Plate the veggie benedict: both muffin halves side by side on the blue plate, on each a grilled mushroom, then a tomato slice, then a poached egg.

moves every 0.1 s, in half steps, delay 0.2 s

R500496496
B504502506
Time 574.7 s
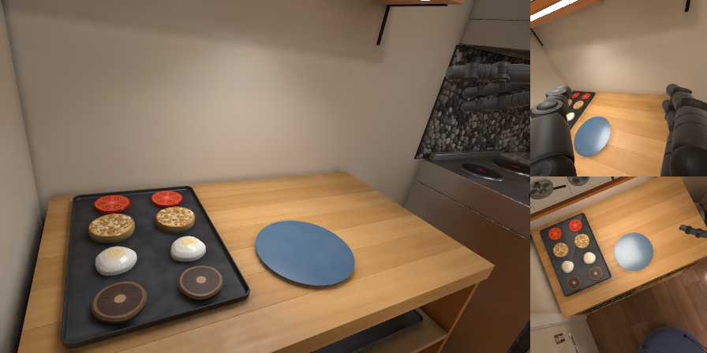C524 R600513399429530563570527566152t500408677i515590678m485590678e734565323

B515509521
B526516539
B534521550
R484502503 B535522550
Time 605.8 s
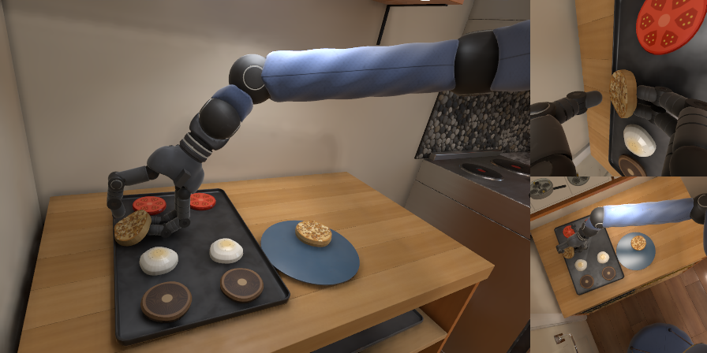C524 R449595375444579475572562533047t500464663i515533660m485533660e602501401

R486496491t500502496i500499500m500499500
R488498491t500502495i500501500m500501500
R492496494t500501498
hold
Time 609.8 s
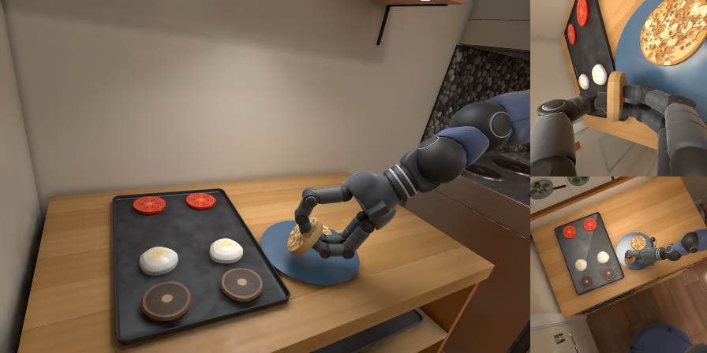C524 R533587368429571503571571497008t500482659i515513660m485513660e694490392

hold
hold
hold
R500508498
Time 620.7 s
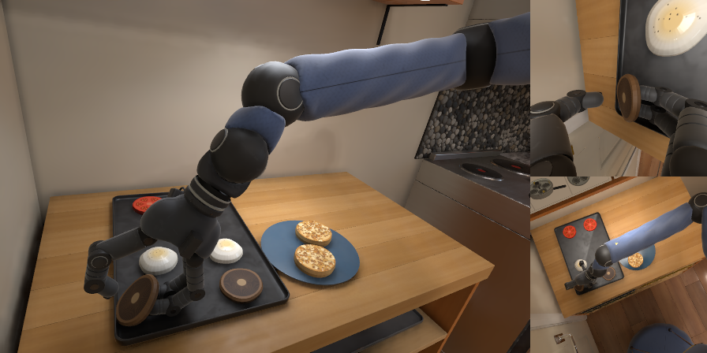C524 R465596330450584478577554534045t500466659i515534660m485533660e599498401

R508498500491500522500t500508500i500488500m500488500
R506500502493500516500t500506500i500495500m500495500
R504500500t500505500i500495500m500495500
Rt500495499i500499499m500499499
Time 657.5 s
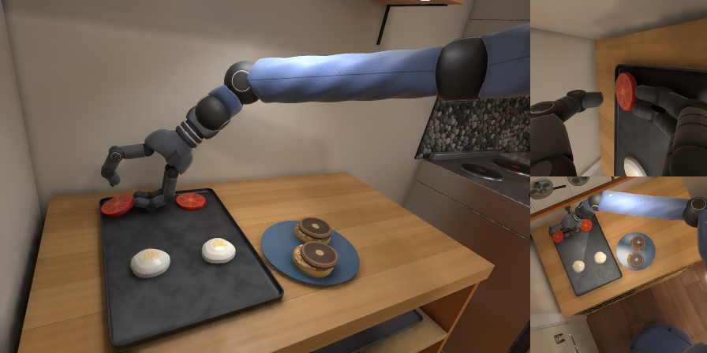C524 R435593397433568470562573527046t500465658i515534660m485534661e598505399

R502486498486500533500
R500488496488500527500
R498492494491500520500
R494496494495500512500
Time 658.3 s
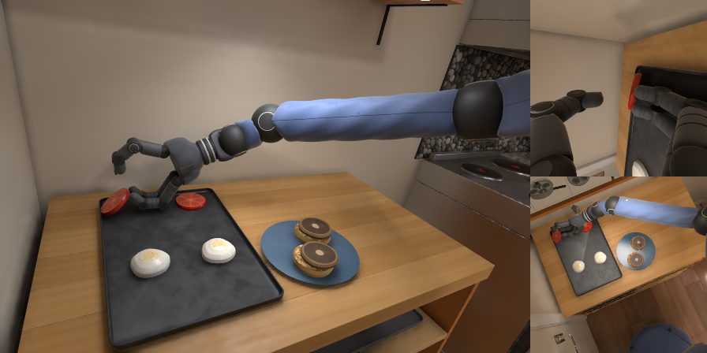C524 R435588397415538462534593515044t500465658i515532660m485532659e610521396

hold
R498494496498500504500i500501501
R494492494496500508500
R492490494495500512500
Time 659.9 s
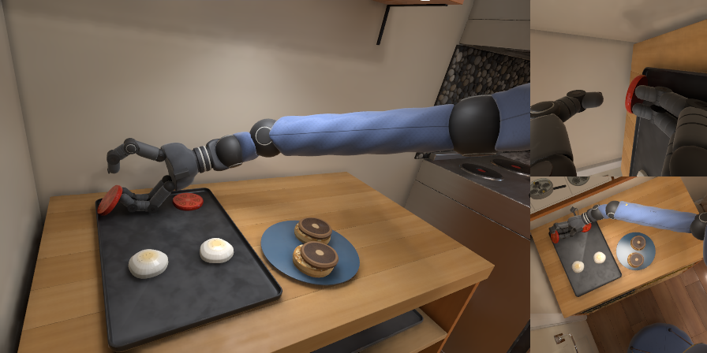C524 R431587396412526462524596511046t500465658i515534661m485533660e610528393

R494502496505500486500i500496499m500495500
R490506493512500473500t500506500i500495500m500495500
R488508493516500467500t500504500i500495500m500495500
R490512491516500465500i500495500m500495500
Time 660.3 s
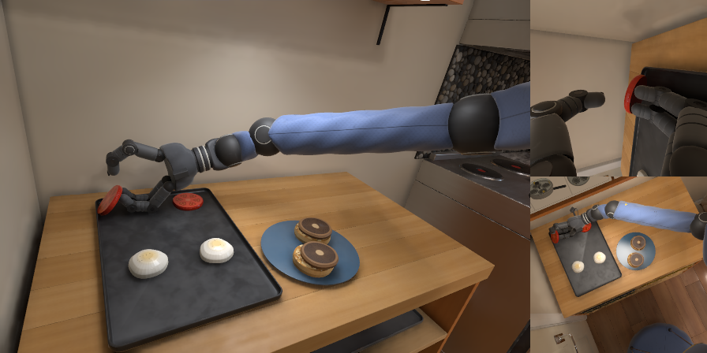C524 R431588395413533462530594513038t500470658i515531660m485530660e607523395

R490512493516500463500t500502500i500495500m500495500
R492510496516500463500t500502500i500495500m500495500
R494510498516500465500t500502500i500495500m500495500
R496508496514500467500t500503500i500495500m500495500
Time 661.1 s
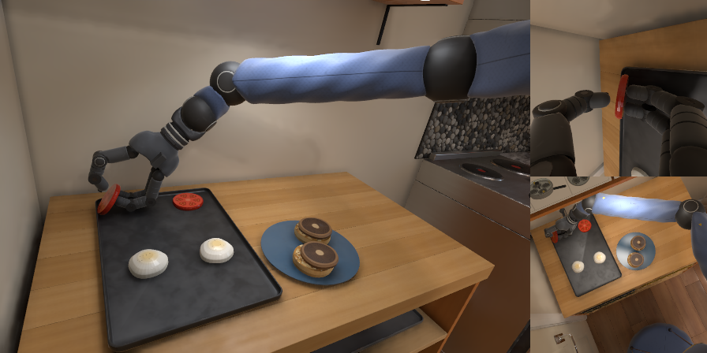C524 R428594394436572472566570529021t500476659i515520660m485519660e589504397

R504500498t500504500i500495500m500496500
R504500498t500504500
Rt500504500
R502498498t500500499i500499500
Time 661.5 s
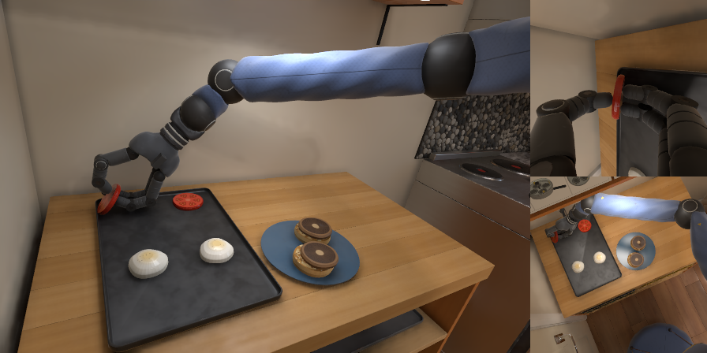C524 R429596395437573473567568529011t500481659i515514660m485514660e588504397

Rt500501499i500498499m500498499
R502496498m500497499
R502492496
R502486498500500502500
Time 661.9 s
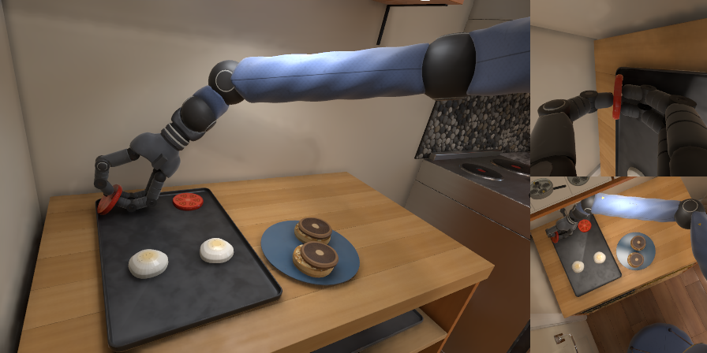C524 R430596395437573473567568529009t500482659i515513660m485513661e588504397

R502476498498500502500
R510468499498500502500
R530462498
R556460497500502502500
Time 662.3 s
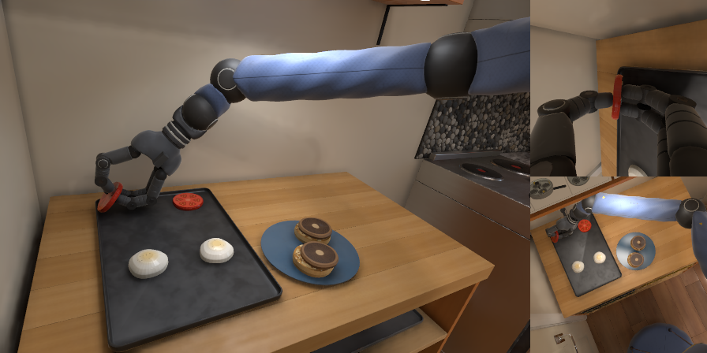C524 R430593395437572472566569529008t500482659i515513660m485512660e591502398

R580464494500508502500
R601474494500510500500
R609484492498512500500
R611490492498512500500e615496512
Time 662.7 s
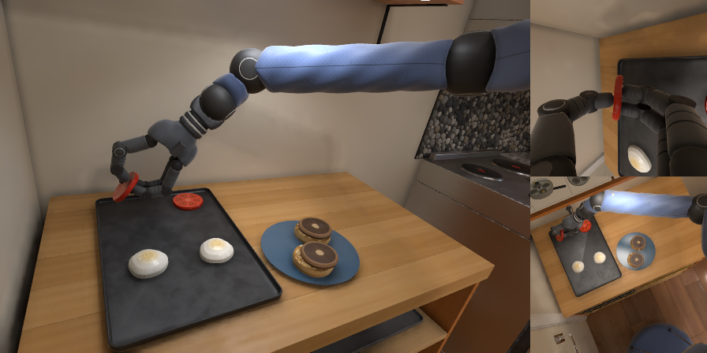C524 R441586395435572474566570527008t500482659i515513660m485512660e604501402

R611496492498512500500e614494508
R608494494500512502500
R613500492498512500500
R611496492498512500500
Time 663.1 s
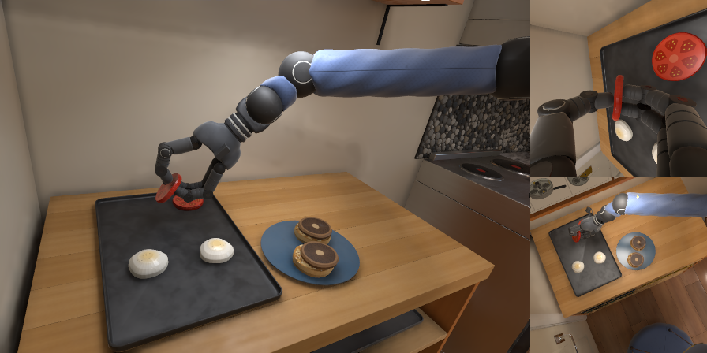C524 R464584394433571481568570521008t500482659i515513660m485512660e629499405

R611494492498510500500
R610494494500512500500
R610494494500512500500
R611496492498512500500
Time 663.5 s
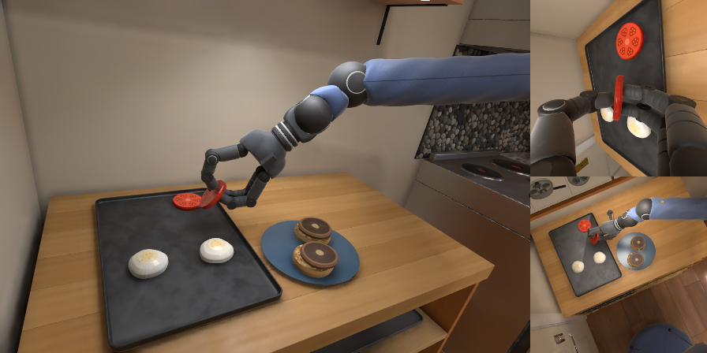C524 R491583394431571487570570513008t500482659i515513660m485512660e660497403

R608494494498512502500
R611496492500512502500
R611496492500512500500e604462466
R608496494500512500500e598456463
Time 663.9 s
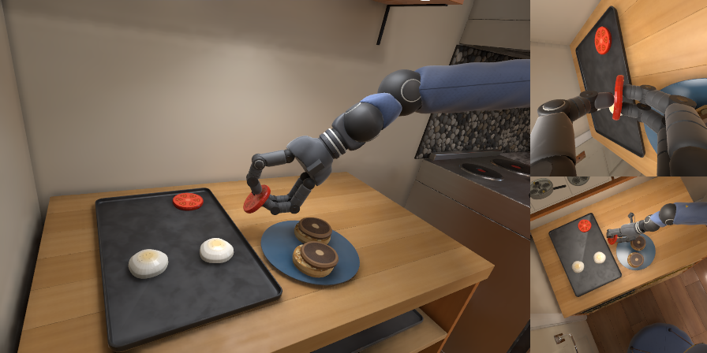C524 R511583393430571493571570507008t500482659i515513660m485512660e677493399

R602496496500512500500
R592500495498512500500
R570500494498510500500
R546500495500506500500
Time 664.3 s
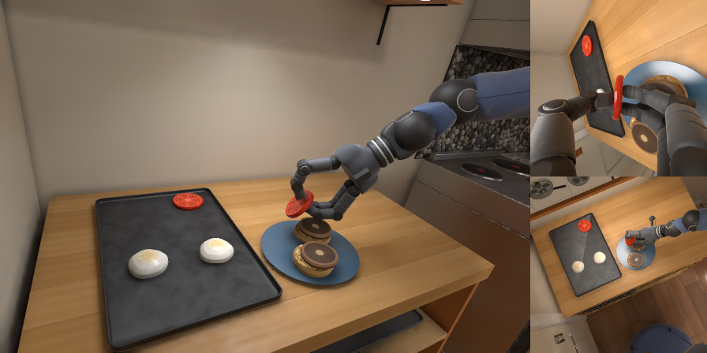C524 R534582392429571500571571501008t500482659i515513660m485512660e698485391

R524500495
hold
hold
hold
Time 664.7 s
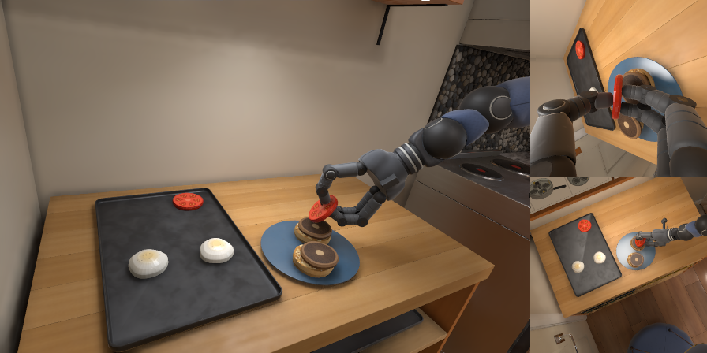C524 R545583392430571503571570497008t500482659i515513660m485512660e707481386

R500496498
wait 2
R498496498
hold
R498496498500502500500
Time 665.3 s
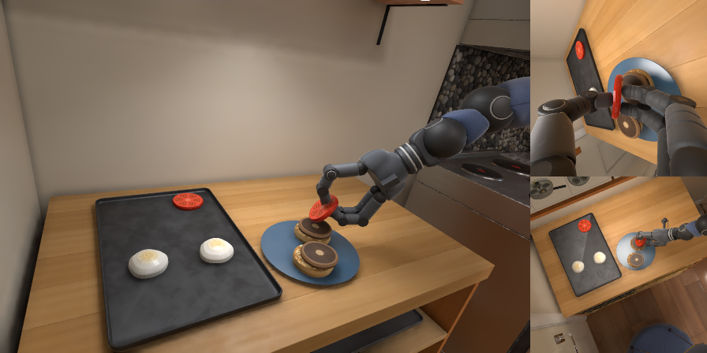C524 R545583392430571503571570497008t500482659i515513660m485512660e708481386

hold
hold
hold
R502510498
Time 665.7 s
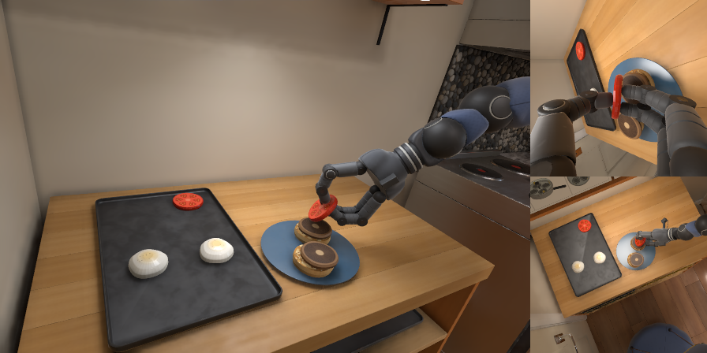C524 R545583392430571504571570496008t500482659i515513660m485512660e707481386

R502522498
R502526496
R502522496
R504518496
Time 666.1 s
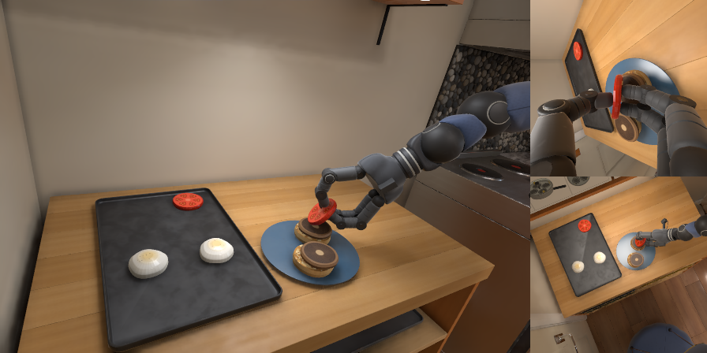C524 R545587392430571504571570496008t500482659i515513660m485512660e707482386

R504514496500500496500
R504512496500500492500
R504508498500500492500
R502504498500500494500
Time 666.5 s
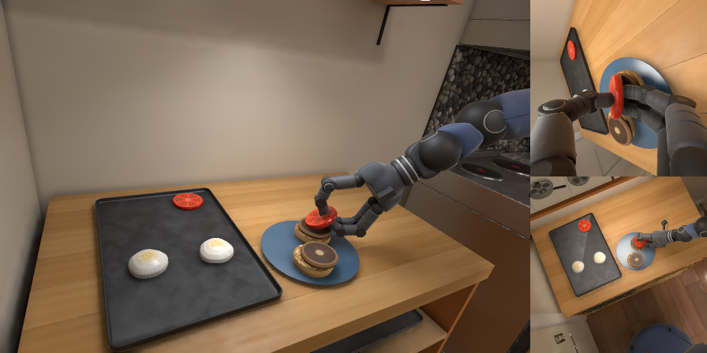C524 R546590392431572504572569496008t500482658i515513660m485512661e706483386

hold
hold
hold
R494486498500500494500t500497503i500502503m500503502
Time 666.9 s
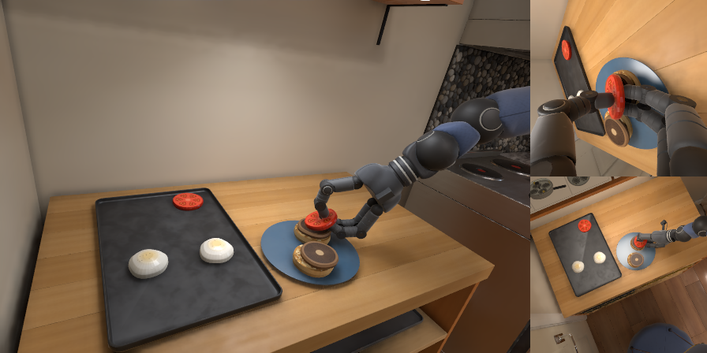C524 R547592392433574504574567496008t500482658i515513660m485512661e705484387

R488474497499500488500t500479513i500523513m500523513
R492466496497500478500t500455518i500543516m500546517
R502468496498500470500t500452514i500548513m500548514
R502482496498500464500t500464505i500534505m500537504
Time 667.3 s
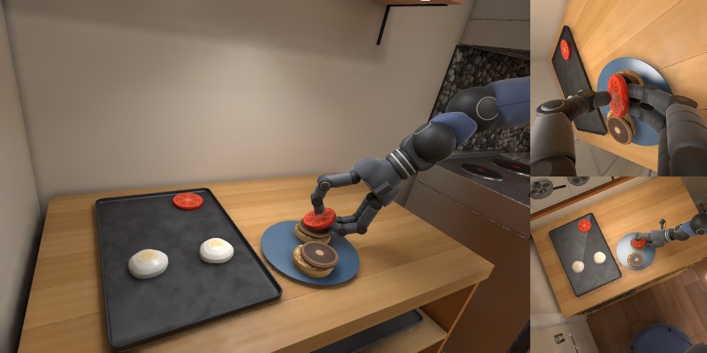C524 R546589392437578503578563496031t500471667i515525669m485525669e703484388

R494496498498500460500t500482500i500523500m500525499
R486506497498500460500i500512500m500512499
R480510497498500462500m500505500e387512544
R478510497500500466500t500499500i500502500e390508538
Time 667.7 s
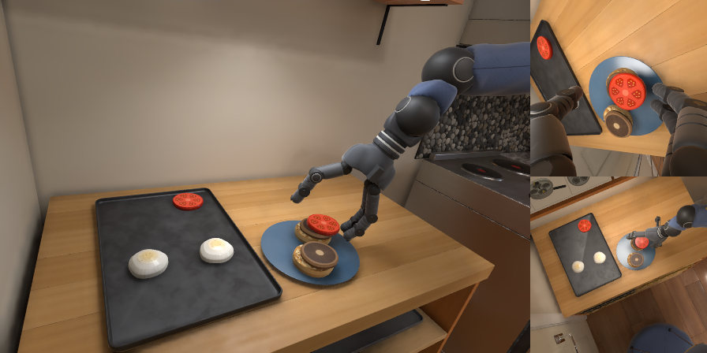C524 R546587392461592502592539495123t500426677i515571678m485573678e685486397

R474506497500500472500m500499500e398508530
R474500497501500482500e427508520
R476496499e453504511
R478494499
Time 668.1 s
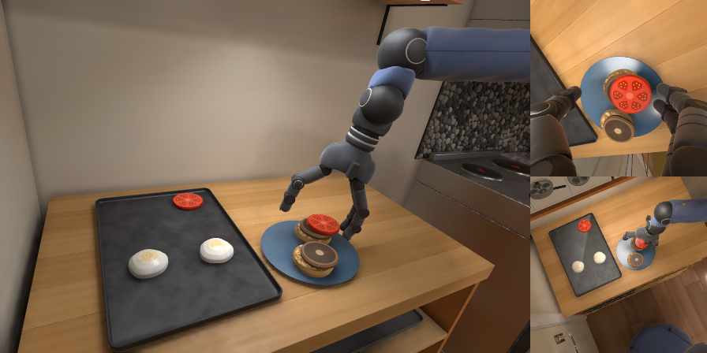C524 R542589392477597501597523494125t500425677i515573678m485573678e669487402

R478494497
R482494497
R488494497
R498490498
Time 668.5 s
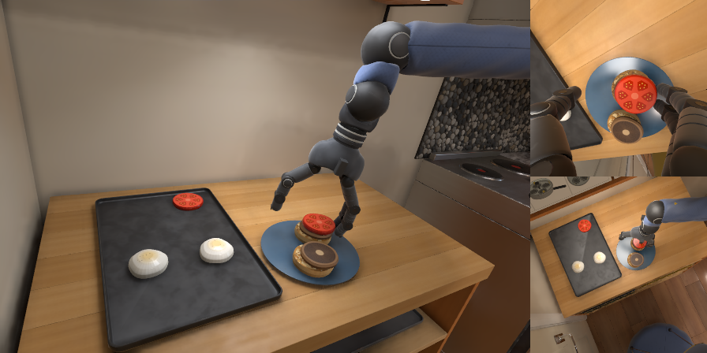C524 R537589393479598501598521495125t500425677i515573678m485573678e660488404

R508486496
R516476495500500504500
R520466495500500508500
R518462497501500512500
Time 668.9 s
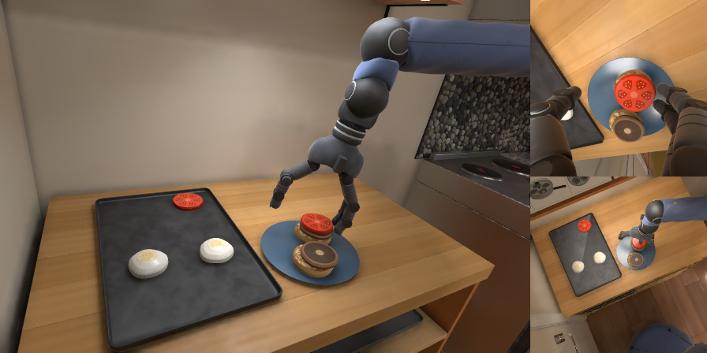C524 R538586392478598501598522495125t500425677i515573678m485573678e662487404

R512466497501500512500
R506480496500500508500
hold
R500498498
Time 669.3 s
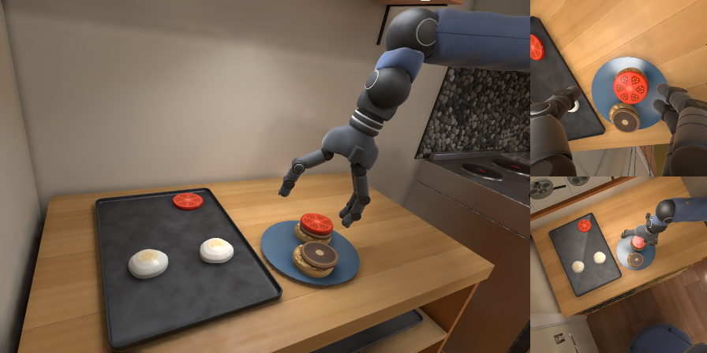C524 R541580392471596502596529495125t500425677i515573678m485573678e671484402

hold
hold
hold
hold
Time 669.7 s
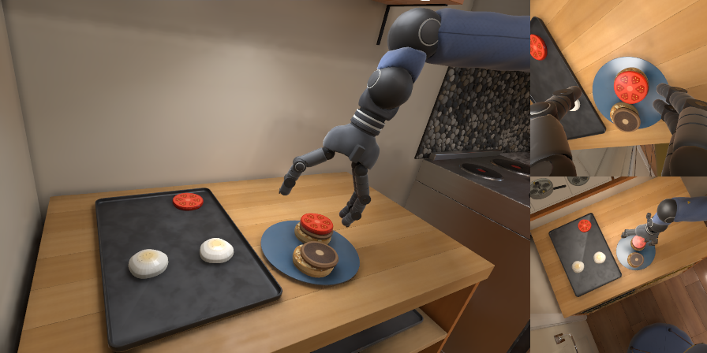C524 R541580393471596502596529495125t500425677i515573678m485573678e671484402

R500496496
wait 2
R480494501506496502500t500496500i500504500m500504500
R456492504512492505500t500490500i500510500m500510500
R431488508520486507500t500492500
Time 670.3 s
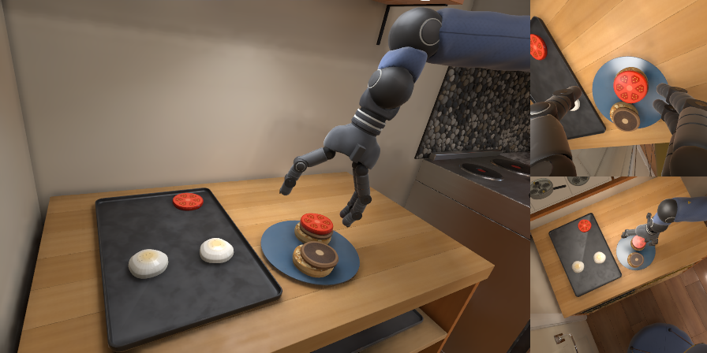C524 R541580392471596502596529495126t500425677i515573678m485573678e672484402

R415488513524484509500t500494500i500506500e445510511
R405490515520482507500t500498500e435506514
R401492517516482503500
R399496518512482499500
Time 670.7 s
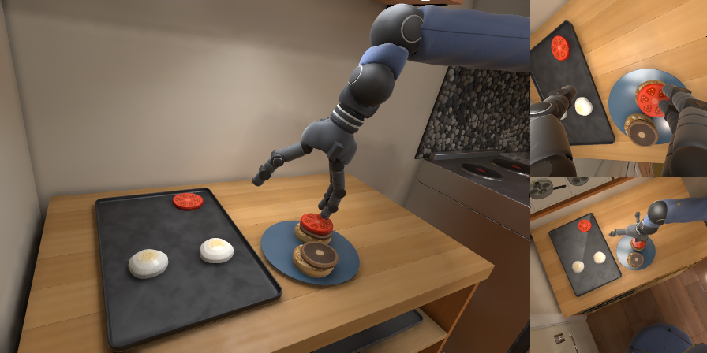C524 R525578395465593511594534509145t500416677i515583678m485583678e662486404

R397500518508482494500
R397504518504482492500
R399504518504482492500
R399508518504482492500
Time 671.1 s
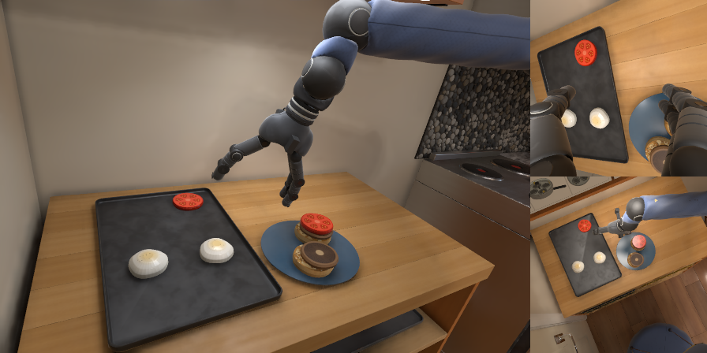C524 R503579400466593512592530524146t500415677i515583678m485583678e641487407

R401514519502482492500
R401522519495482488500e371498485
R405528521489484481500
R411528519487486481500
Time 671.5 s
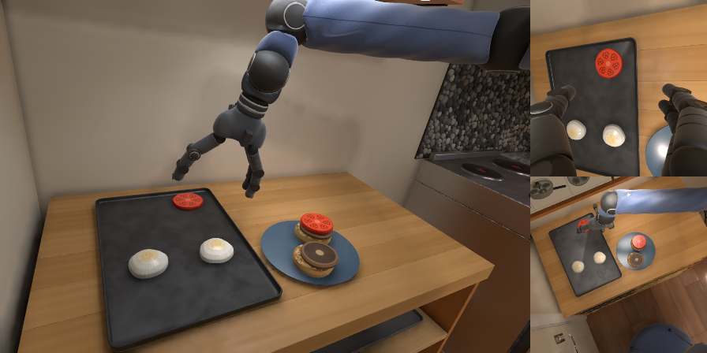C524 R480583405472596506589523538146t500415677i515583678m485583678e610488406

R425530514487486483500
R443520511491490489500
R462512508496494492500e420492470
R484504503500496496500e453488483
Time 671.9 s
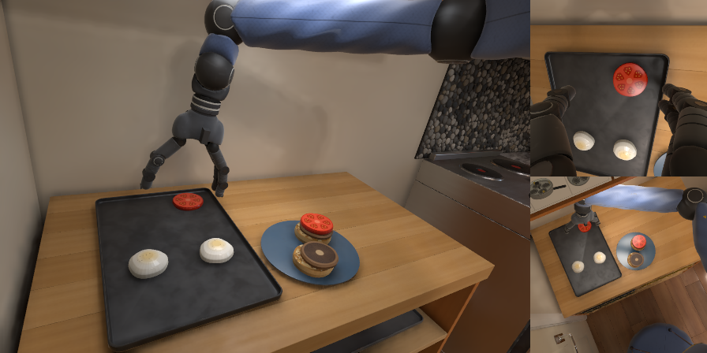C524 R463590408484599493588517545146t500415677i515583678m485583678e583487399

hold
R502498498
hold
hold
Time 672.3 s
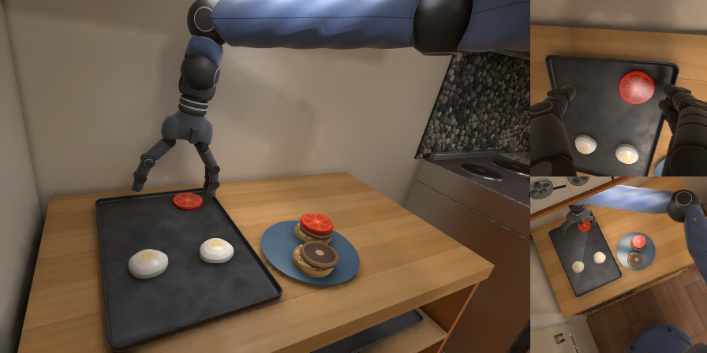C524 R461591409486599493587516547146t500415677i515583678m485583678e578485397

hold
R500498496
R500498498
R500498498
hold
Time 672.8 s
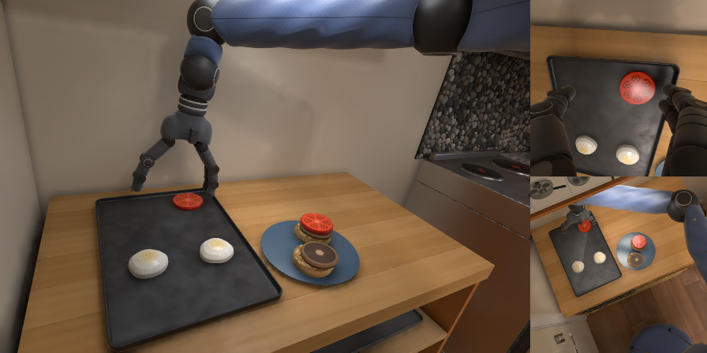C524 R461591409486599493587516547146t500415677i515583678m485583678e578485397

hold
R498508496502500496500e474492491
R498520496504500492500e457484486
R496524494505500490500e457486480
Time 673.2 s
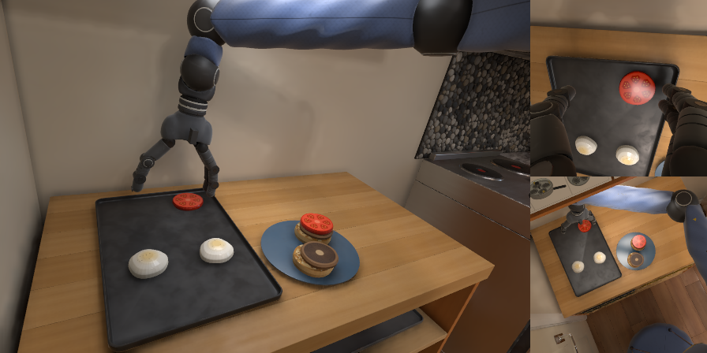C524 R461592409486599493587515547146t500415677i515583678m485583678e578485397

R498520496504500492500e465492482
R498512496e471492488
R498508494e480496491
R488500491e477498489
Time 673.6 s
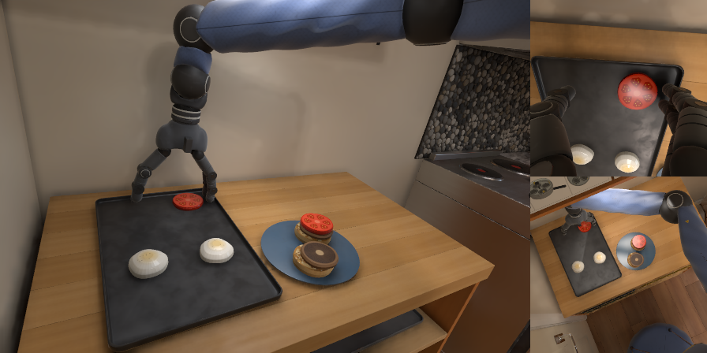C524 R460597409492600496588509547146t500415677i515583678m485583678e570481394

R477498485
R465498478
R455496473
R448496469
